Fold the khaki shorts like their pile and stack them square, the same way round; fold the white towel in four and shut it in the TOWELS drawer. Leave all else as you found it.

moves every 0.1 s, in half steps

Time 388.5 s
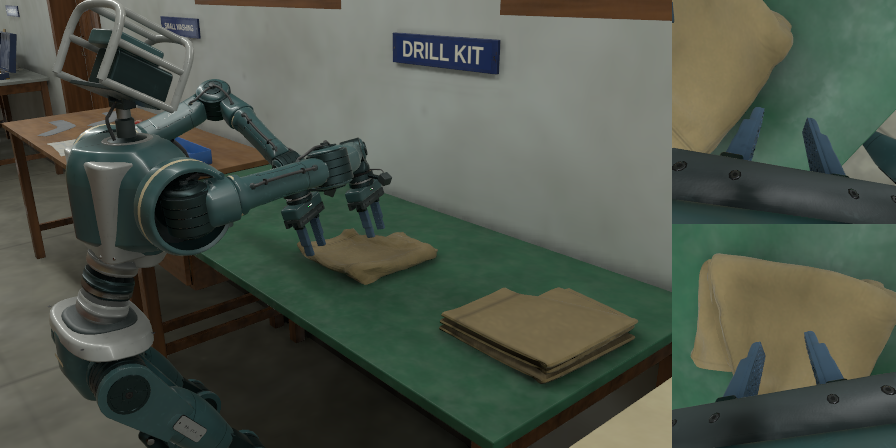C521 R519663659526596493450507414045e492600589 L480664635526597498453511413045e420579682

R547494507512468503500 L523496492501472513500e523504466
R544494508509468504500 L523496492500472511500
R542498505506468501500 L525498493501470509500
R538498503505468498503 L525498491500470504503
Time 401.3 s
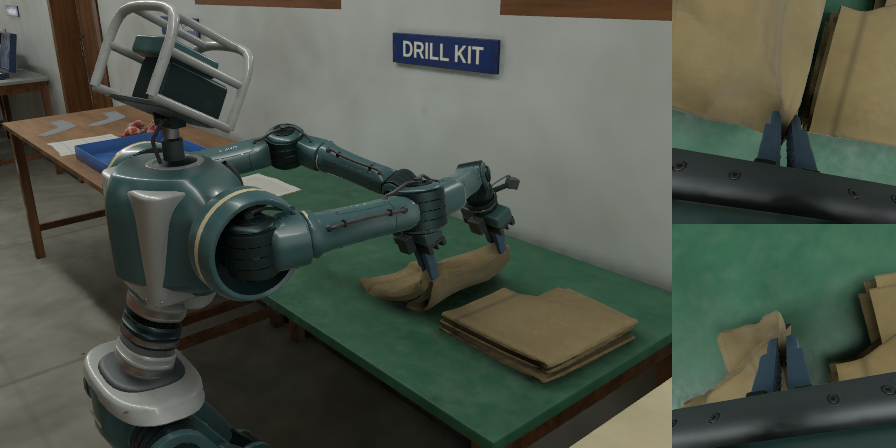C521 R588658611537589527558500419008e532603532 L545659580531594513558492419008e467595617

B500460500
B500460500
B500461499
B500462499
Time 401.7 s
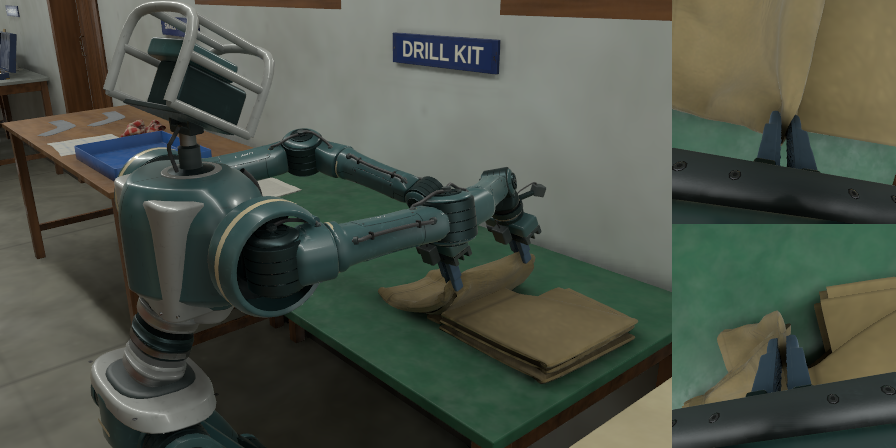C521 R599658597537589527558500419008e542603518 L555659566531594513558492419008e478595603

B500463500
B500464500
B500465500
B500467500
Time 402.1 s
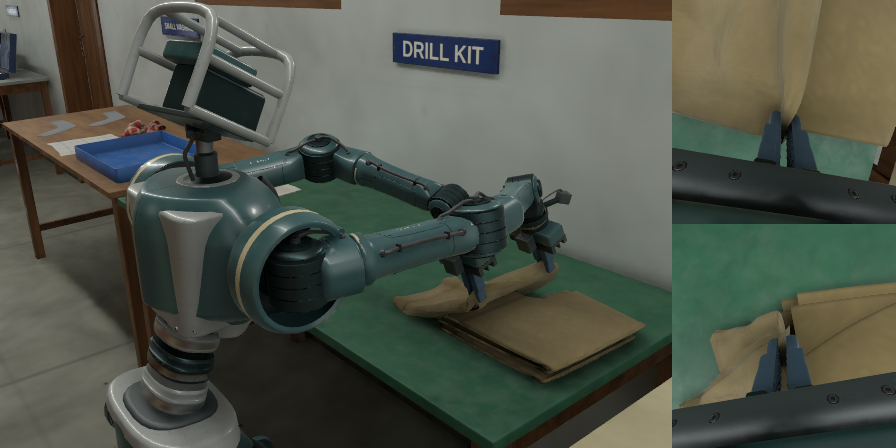C521 R608658584537589527558500419008e551603505 L564659553531594513558492419008e487595590

B500468500
B500470499
B500472499
B500474500
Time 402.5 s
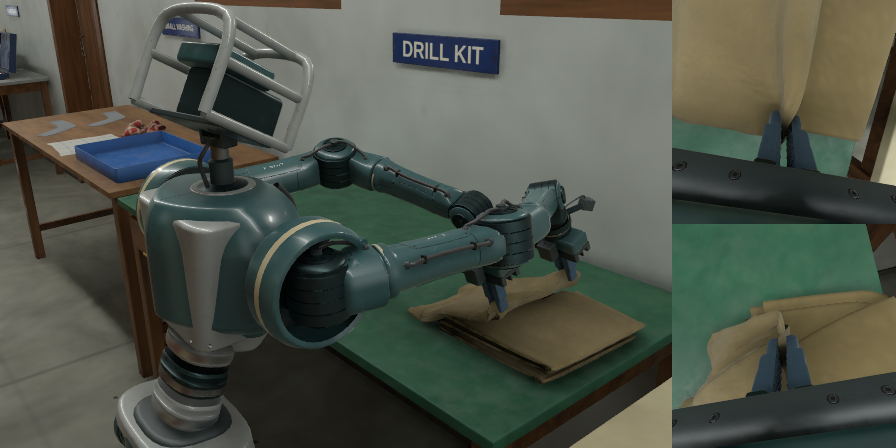C521 R615658573537589527558500419008e559603494 L572659543531594513558492419008e495595579

B500476500
B500478500
B500480500
B500483500
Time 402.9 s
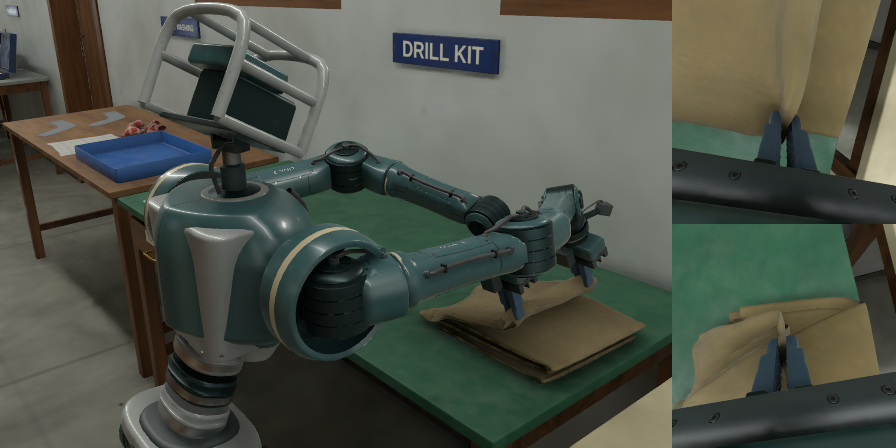C521 R620658566537589527558500419008e565603486 L577659536531594513558492419008e501595571

B500486500
B500489500
B500491500
B500494500
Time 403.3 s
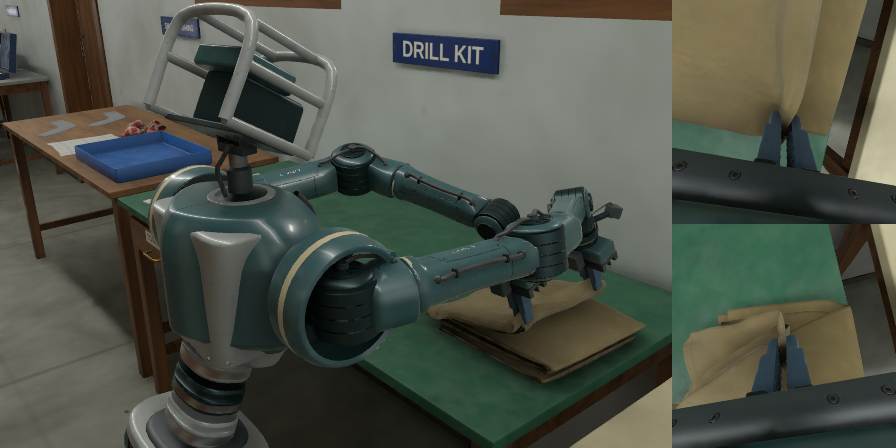C521 R624658562537589527558500419008e568603481 L580659531531594513558492419008e504595567

B500497500
hold
hold
hold
hold
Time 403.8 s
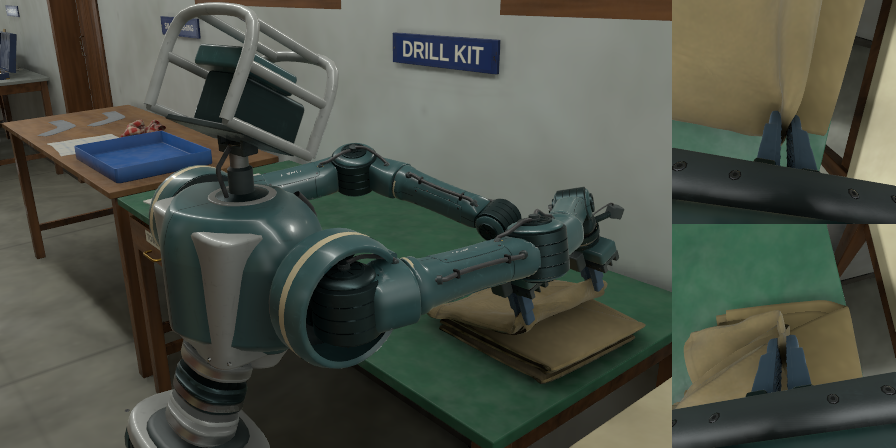C521 R624658562537589527558500419008e568603481 L580659531531594513558492419008e504595566

R503496499 L502496501498500499500
R504492500 L504492500497500497500
R508486501 L508486501495500496500
R511482500 L509482499493500495500
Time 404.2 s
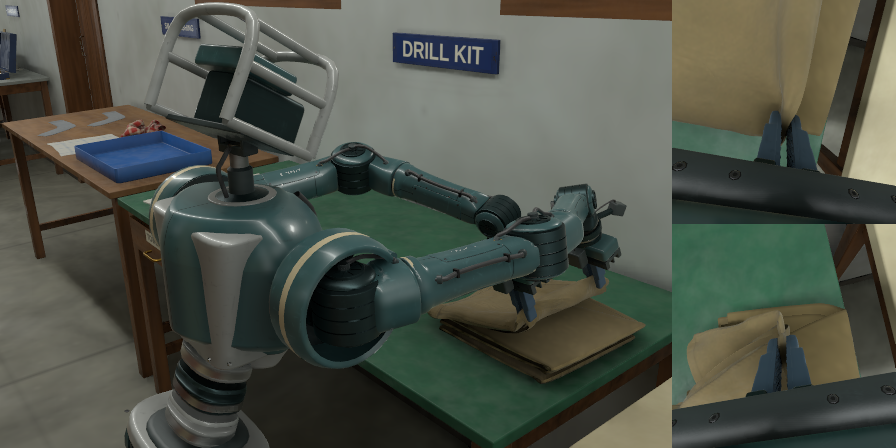C521 R625656562537589527558500419008e568603481 L582657531533594511558489419008e504595567

R510484498 L508484501493500495500
R507490499 L506490501495500496500
R504496500 L504494500
hold
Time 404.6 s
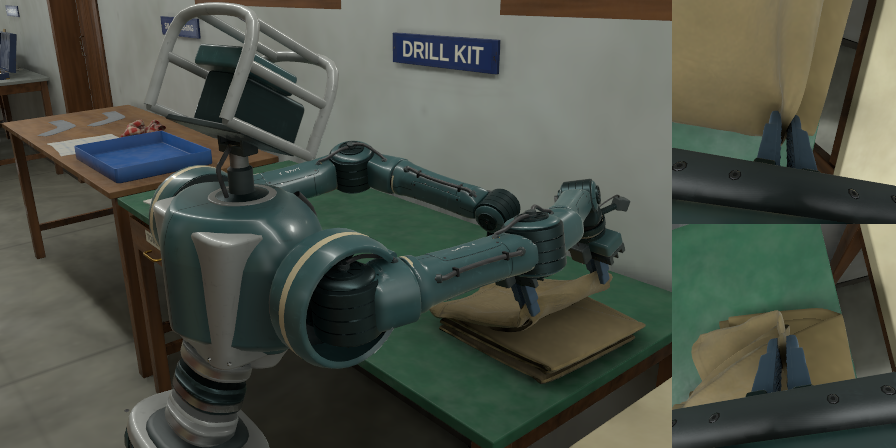C521 R626654562537589527558500419008e568602482 L583655531535593508558486420008e503594568

hold
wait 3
B500497500
B500490500
B500482500
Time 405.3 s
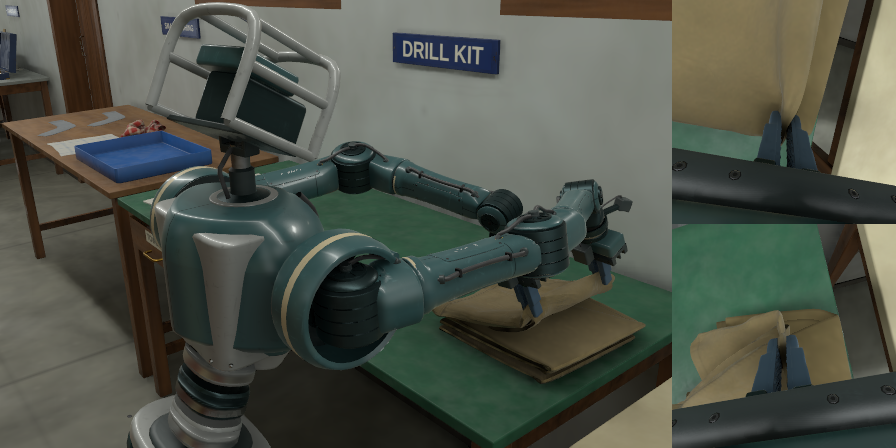C521 R628654560537589526558500419008e569602481 L584655529535593508558485420008e504594567

B500478500
B500479500
R500498500 B500485500
hold
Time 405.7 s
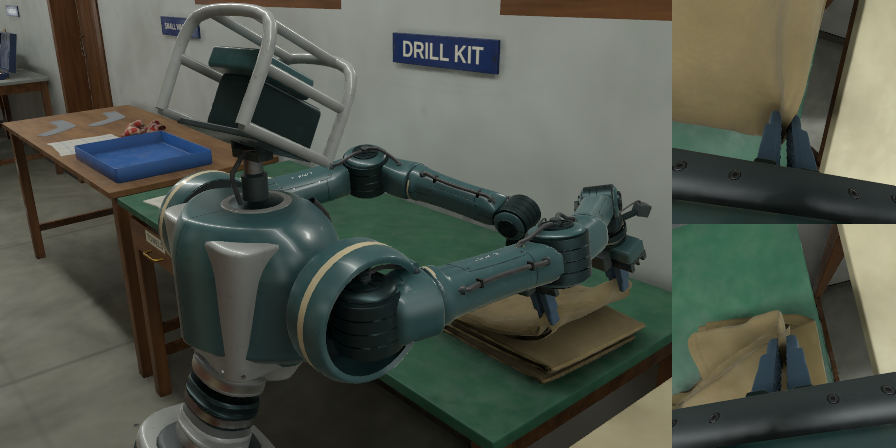C521 R633654552537589527558500419008e574602474 L589655522535593508558486420008e509594560

hold
hold
hold
hold
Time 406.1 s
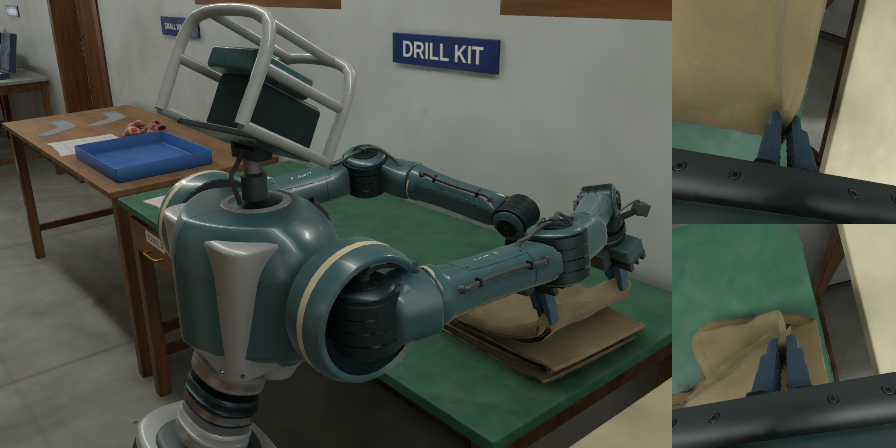C521 R632654553537589527558500419008e574602474 L589655523535593508558486420008e509594560

hold
R500502500 L500500500
R502510496 L502510496
R506520492 L505520493502500501500
R508532486 L507532488506500501500
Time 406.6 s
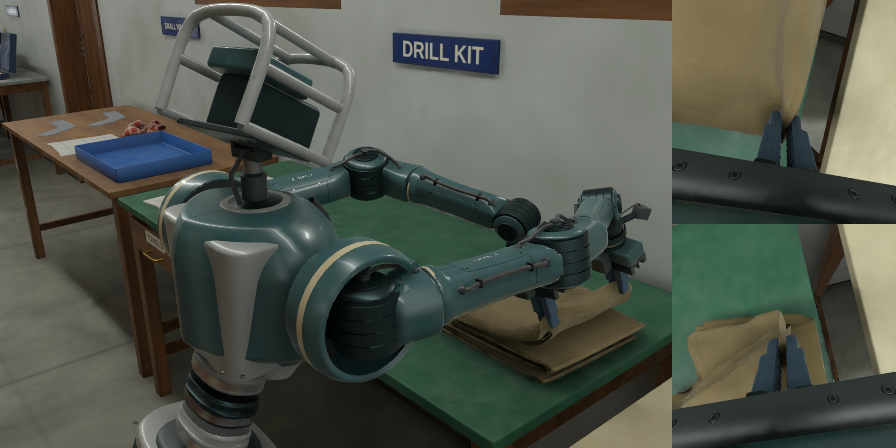C521 R633656552537589526558500419008e574603473 L589657522534594509558486419008e510596559

R512540483 L511540485506500501500
R512544483 L511546485
R511544485 L509546489502500501500
R507536488 L506538492
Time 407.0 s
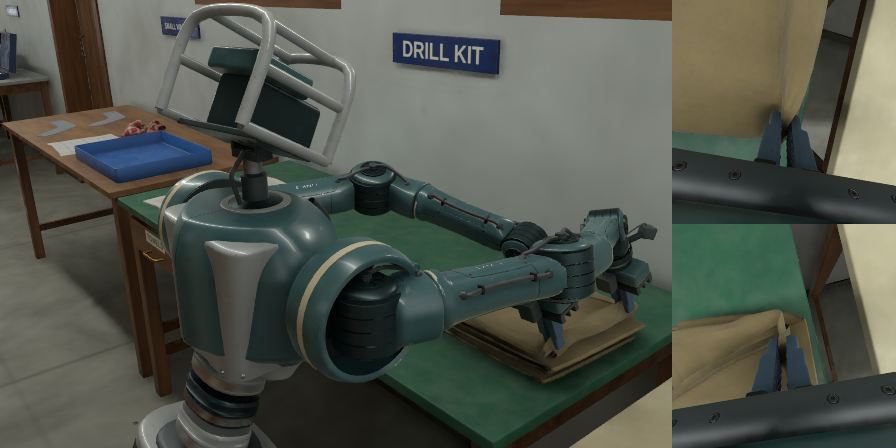C521 R635665549537589527558500419008e575608471 L591667520533594512558489419008e512602553

R506524492 L503526493
R502516496 L501516498
hold
hold
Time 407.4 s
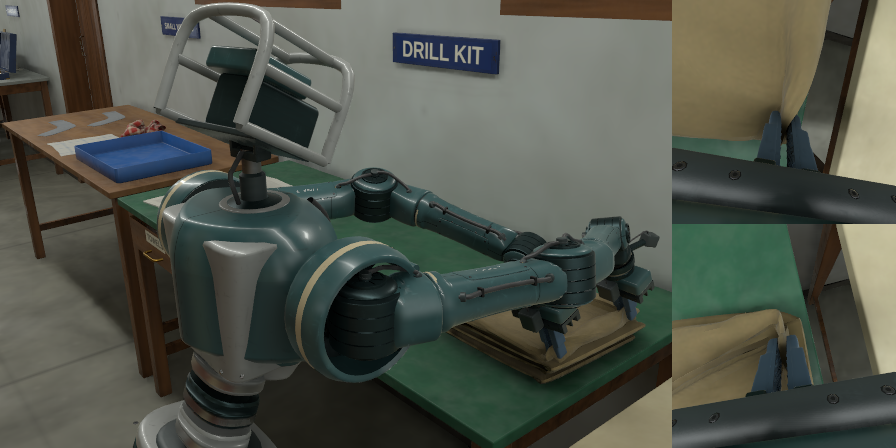C521 R636667548537589527558500419008e575609470 L592670519534593512558489419008e513604552

hold
R502502501500500500500 L502502501500500500500
hold
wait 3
R502502501500500500500 L502502501500500500500
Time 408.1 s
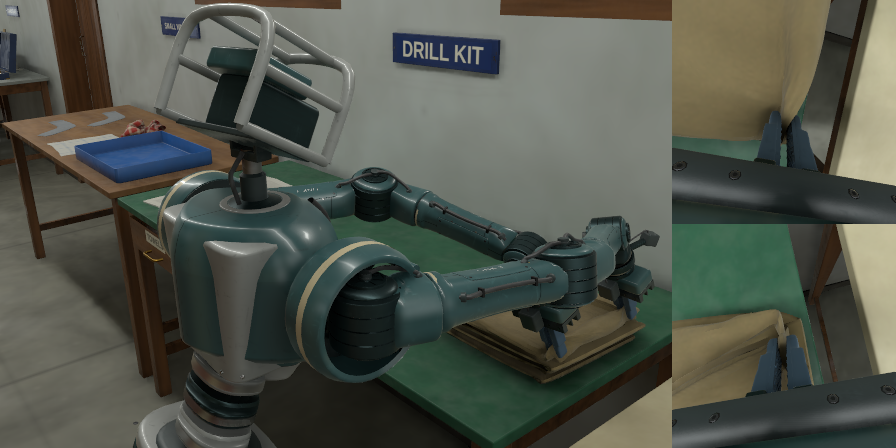C521 R636667548537589528559501419008e575609470 L592669519535593513558489419008e513603552

hold
L500502500
hold
R501504498500500500510 L502502501500500500507
R501504498500500500507
